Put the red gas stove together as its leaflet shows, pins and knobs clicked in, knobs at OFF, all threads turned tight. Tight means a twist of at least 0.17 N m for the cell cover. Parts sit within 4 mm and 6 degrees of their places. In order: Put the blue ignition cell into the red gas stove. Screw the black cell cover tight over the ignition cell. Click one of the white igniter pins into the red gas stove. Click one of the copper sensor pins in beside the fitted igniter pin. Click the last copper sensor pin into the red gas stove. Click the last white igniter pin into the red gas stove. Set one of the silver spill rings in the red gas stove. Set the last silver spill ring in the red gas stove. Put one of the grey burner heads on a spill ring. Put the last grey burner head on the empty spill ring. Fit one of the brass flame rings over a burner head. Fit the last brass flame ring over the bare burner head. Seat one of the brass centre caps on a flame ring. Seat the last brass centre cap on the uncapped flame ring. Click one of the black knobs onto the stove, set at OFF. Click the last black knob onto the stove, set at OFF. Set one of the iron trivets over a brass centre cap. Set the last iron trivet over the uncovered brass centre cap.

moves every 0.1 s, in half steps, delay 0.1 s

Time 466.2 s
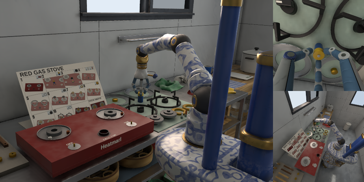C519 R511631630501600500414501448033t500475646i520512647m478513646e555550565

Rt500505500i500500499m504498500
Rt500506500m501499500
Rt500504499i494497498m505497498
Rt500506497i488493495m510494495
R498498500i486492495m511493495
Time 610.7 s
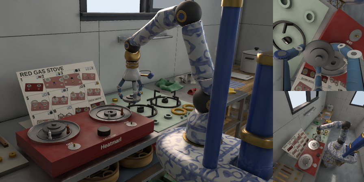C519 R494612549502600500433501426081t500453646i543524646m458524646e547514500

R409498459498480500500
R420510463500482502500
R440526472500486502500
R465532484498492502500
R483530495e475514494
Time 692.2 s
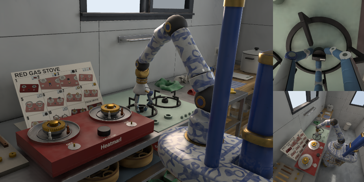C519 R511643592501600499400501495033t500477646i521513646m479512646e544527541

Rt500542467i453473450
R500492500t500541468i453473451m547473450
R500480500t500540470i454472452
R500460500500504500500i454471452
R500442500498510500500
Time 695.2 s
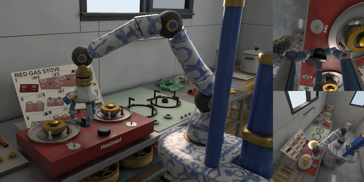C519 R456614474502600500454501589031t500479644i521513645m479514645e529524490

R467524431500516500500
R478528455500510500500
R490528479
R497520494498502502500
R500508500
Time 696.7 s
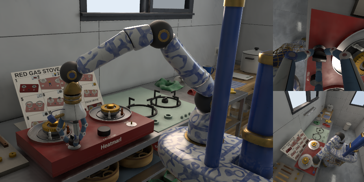C519 R452624462501600502457499590031t500479644i521513645m479514645e523531484

R500510500
R500508500
R500508500
R500506500
hold
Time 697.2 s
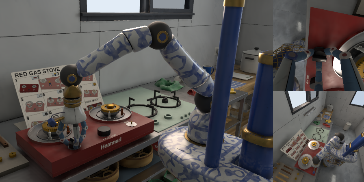C519 R451626462501600502457499590031t500479644i521513645m479513645e522531483

hold
R500506500
R500512500
R500518500
R500524500
R500528500t500540470i453472452m546472452
R500532500
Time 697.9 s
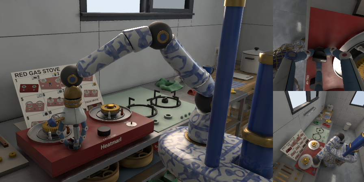C519 R451627462500600502457498590031t500479644i521513644m480514644e522531483

hold
R500528500
R500522500
R500516500
R500508500
R500502500
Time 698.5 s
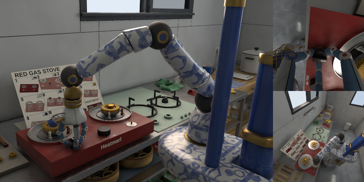C519 R452627462500600502457498590031t500479644i521514645m479514644e522531483

R500502500
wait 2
R500500500t500523488i471482482m529482482
Rt500501500i499500500m501500500
R500498500t500499500i500500501m500500501
R500496500t500499500i501500500m500501500
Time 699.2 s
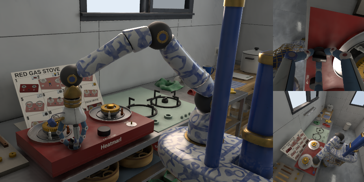C519 R451626462500600502457498590035t500477645i523515646m477515646e522531483

R500494500t500499499i501500499m500500499
R502486500t500498499i501500499m499501499
R502472502t500492500i505502500m495502500
R503460504t500491502i506503501m494503501
R507446515500496500500i505502501m495502501
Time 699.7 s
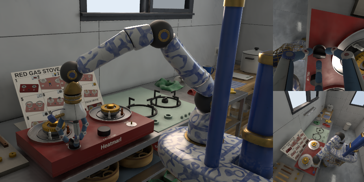C519 R452621463500600502457499590046t500470645i527516646m473516646e524529484

R515436530500494500500m497501501
R532440555500492500500t500498500
R544454577500492498500t500499500
R551474591500490498500
R551492594502490500500
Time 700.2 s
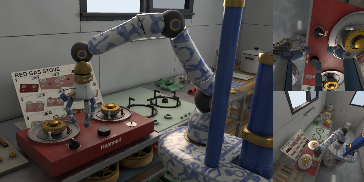C519 R461608479500600501450499587052t500466646i529517646m471517647e536520492

R553502594502490500500
R553508594500490498500
R553510594500490498500
R553510594502492498500
R553510594502492498500
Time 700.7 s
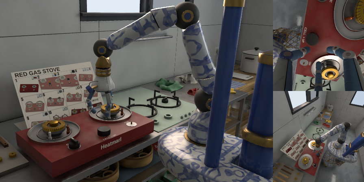C519 R475610505500600501443499582052t500466646i529517646m471517647e549514500

R553510594500490500500
R553508594500490500500
R553508592502490500500
R553510592502490498500
R553510594502490498500
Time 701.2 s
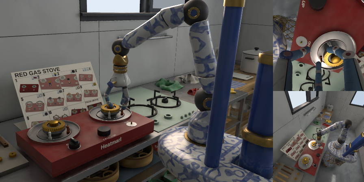C519 R490612530500600500435500576052t500466646i529517646m471517647e557512505

R554510596502490500500
R553510594500490500500
R553508592500490498500
R553508592502490498500
R553510594502490500500
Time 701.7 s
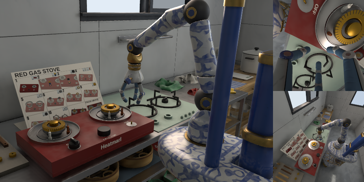C519 R504615556500600500428501569052t500466646i529517646m471517647e558512511

R553510594502490500500
R553510592502490500500
R553508594502490500500
R553510594500490498500
R553510592500490498500
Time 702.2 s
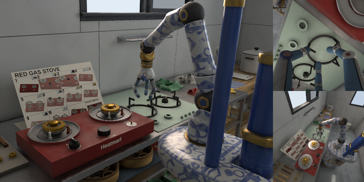C519 R519618581500600499422501562052t500466646i529517646m471517647e555515522

R553510594502490500500
R553510594502490500500e485524551
R553510594502490500500
R553510592502490500500
R553510592502492500500
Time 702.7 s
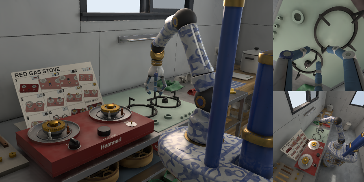C519 R531620604500600499416501555052t500466646i529517646m471517647e552520534

R553514592500492500500
R551518593500490500500
R550524589502490500500
R539532570502492500500
R527536548502494500500
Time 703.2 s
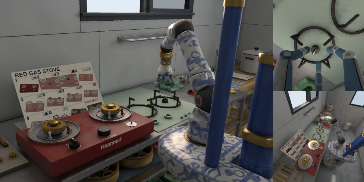C519 R546626630500600498412501547052t500466646i529517646m471517647e555535556

R513534526
R503526508
R500514500
hold
hold
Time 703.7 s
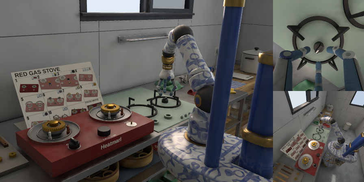C519 R548632634500600499411501546052t500466646i529517646m471517647e555539560

hold
R499506496
R499512494
R499524494
R500534498
R500536500
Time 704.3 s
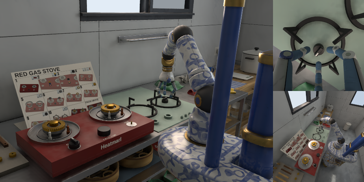C519 R548637633500600499411501546052t500466646i529517646m471517647e555540561

R500530500
R502522500
R502514500
R500506500
hold
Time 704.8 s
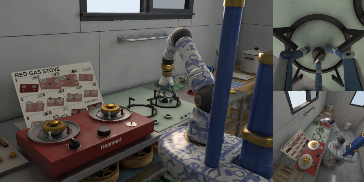C519 R548643633500600499411501546052t500466646i529517646m471517647e554542562

hold
Rt500504500i496498500m504497500
hold
Rt500504500i496498500m504497500
Rt500504500i496497500m504497500
Rt500504500m504498500
Rt500504500i497497500m504498500
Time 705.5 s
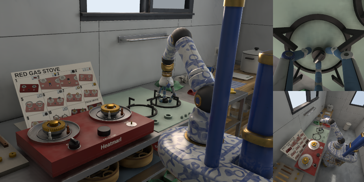C519 R548643633500600499411501546041t500471646i525515646m475514647e554542562

Rt500504500i496498500m505498500
Rt500502500i500501500m501500500
Rt500517493i478488489m522487488
Rt500533480i460477468m540477467
Rt500543467i451472447m549472446
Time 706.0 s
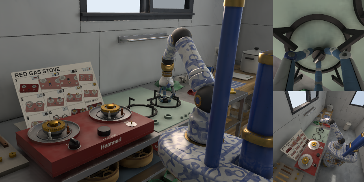C519 R548643633500600499411501546033t500476646i521513646m479512646e554542562

Rt500542468i453472450m548473449
R500492500t500540470i454472451
R500480500
R500460500
R500440500
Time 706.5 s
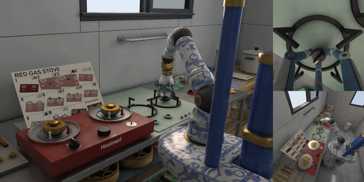C519 R548638633500600499411501546031t500478644i520514645m479512645e555540561

R493426485500494500500
R483424460498486500500
R472436432498478500500
R466458411500470500500
R460476399500466500500e500446421
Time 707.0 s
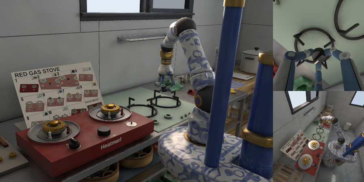C519 R543621619500600499405500531031t500478644i520514645m479512645e556526547

R457488396498464500500
R457494396498464500500
R459496394498464500500
R457498394498464500500
R457498394498462500500
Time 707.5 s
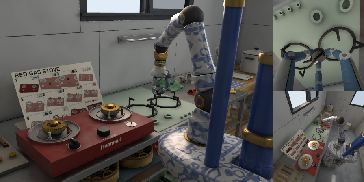C519 R532619591500600500400500498031t500478644i520514645m479512645e559516527

R457496396500462500500
R457496394500464500500
R457498394498464500500
R459498396498464498500t500538472i455470451m548474449
R459496396498464498500
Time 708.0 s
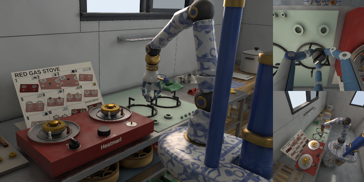C519 R520618563501600501407501464031t500478644i521513645m479512645e565511512

R457496396498464500500
R457498396498464500500
R459498396498464500500
R457498396498464500500
R457500394498462500500
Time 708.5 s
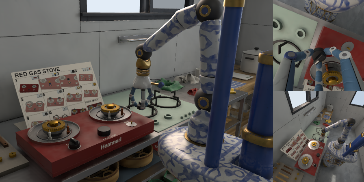C519 R509618534501600501424502435031t500478644i522512645m481513645e569510504

R461502403496466501500
R468504420496474501500
R476510445498484500500
R485516470i453472451m546472450
R494516487
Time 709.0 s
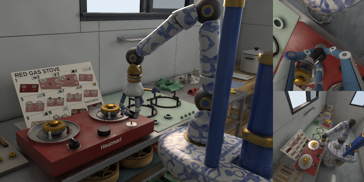C519 R502620516501600501439501421031t500478644i522512645m480513645e566510502

hold
R500500500498500500500
hold
hold
R500502500500498500500
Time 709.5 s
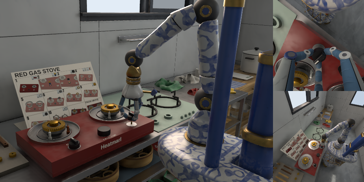C519 R502621515501600500439501421031t500478644i521513645m480512645e565510503

R500506502500496500500
R498508502500494502500
R498510502500492502500
R500510500500494500500
R500510500
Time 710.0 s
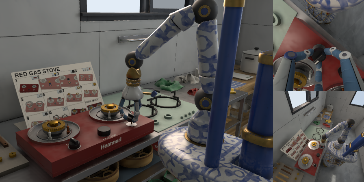C519 R501623516500600500443500418031t500478644i521513645m480512645e564510504

R500510500
R500512500
R500512500i453472450
R500510500
R500508500
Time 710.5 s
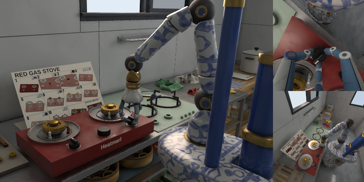C519 R501627516500600500443500418031t500478644i521513645m480512645e561511505

hold
hold
R500502500500498500500
R500502500500494500500
R500506500
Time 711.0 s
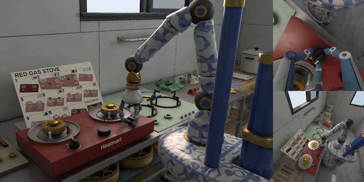C519 R501627516500600500445500416031t500478644i521513645m480512645e561511505

R500512500
R500518500
R500524500t500539471i453472452m547473451
R500528500
R500528502
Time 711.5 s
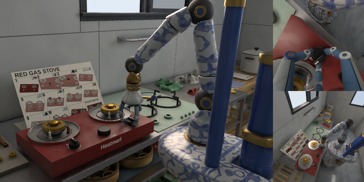C519 R501628516500600500446500416031t500478643i521513644m480513644e560511505

R500530502
R500528500
R500522500
R500514500
R500508500
R500502500
R500500500
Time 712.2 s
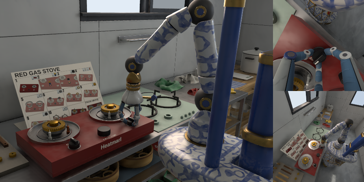C519 R501627516500600500446500416031t500478643i521513644m480512644e561511505

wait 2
Rt500522489i471482482m529483482
R500500500t500500499i499500500m501500500
R500498502t500499500i500500501m500500501
R500496502t500499500i501501500m500501500
R500492500t500499500i501500500m500500499
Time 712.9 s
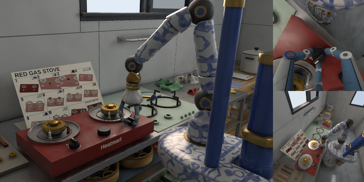C519 R501627516500600500446500416036t500476644i523515646m478514646e561511505

R500488500t500498499i501500499m499500499
R500476502t500490501i507503500m491505500
R501466506t500482502i515508500m483509500
R504456522t500478502i518510501m481510501
R507452539500502500500t500479502i518510501m482510501
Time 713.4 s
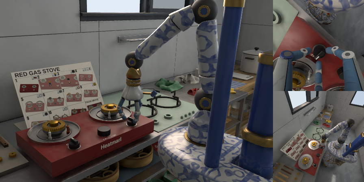C519 R501622516500600500446500416052t500466645i529517646m471517646e565510503

R511462563500504500500t500480501i517509501m483509501
R514476581500506498500t500481500i517509500m484509500
R514490591500506498500t500481500i517509500m483510500
R516500593500506500500t500481500i517510500m483510500
R516508593502506500500t500486500i516509499m484509499
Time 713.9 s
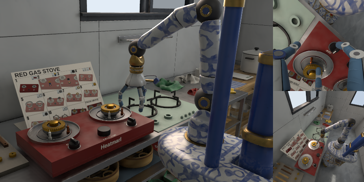C519 R505613536501600499442499418119t500432647i558533647m442533647e566510506

R516510593502506500500t500489499i510506499m490506499
R516512593502506500500
R516512593502506500500t500497500i501501500
R516512593502506500500
R516514593500506500500
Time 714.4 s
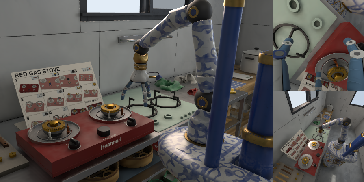C519 R509616562501600499438499422142t500418646i571541646m429541646e560513516

R516514591500506500500
R516514591502506500500
R516514591502506500500
R515516587502506500500
R513520575502506500500
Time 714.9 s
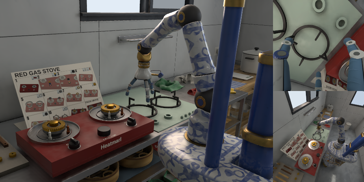C519 R513619584501600498434499425142t500418647i571541646m429541646e554517528

R512522555
R507522529502502500500
R502520510
R500514500
hold
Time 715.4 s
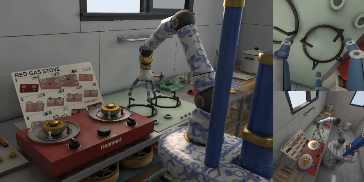C519 R515626597501600498432499427142t500418647i571541646m429541646e551523537

hold
hold
R500510500502500500500
R500522498
R500526498
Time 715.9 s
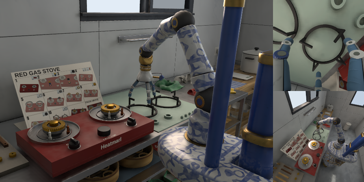C519 R515628597501600499432500427142t500418647i571541646m429541646e550523538

R500524500
R500518500
R500512500
hold
hold
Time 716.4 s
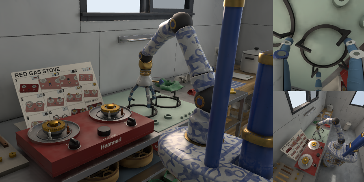C519 R515633596501600499432500427142t500418647i571541646m429541646e549525539

R500500500
hold
Rt500506500
Rt500513502
Rt500535506
Rt500541504
Rt500547501
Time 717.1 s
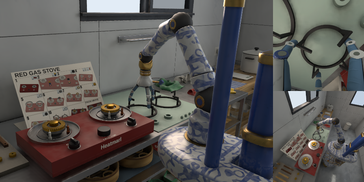C519 R516633597501600500431501427138t500436651i571544646m429544646e549525539

Rt500547498
Rt500547496
Rt500547494i499490503m500490503
Rt500547493m501488504
Rt500547492
